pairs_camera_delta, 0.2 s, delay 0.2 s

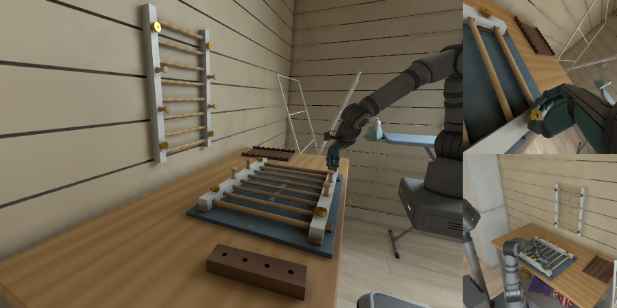R 374 50 832, -1 98 19, 10 -18 98, 17, tips 11 23 104, 22 52 105, 6 54 106. Base. Camera 309, 0 -97 -24

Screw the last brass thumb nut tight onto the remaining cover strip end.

position x=+1 y=+0 z=+0 rotation rx=-0.2 ry=+4.7 rz=+1.3 grip=-15 thumb thumb_x=+9 thumb_y=+24 thumb_z=-9 index index_x=-4 index_y=-13 index_z=-5 middle middle_x=-1 middle_y=-16 middle_z=-7 | base forward=+0 left=+0 turn_left=+0.0
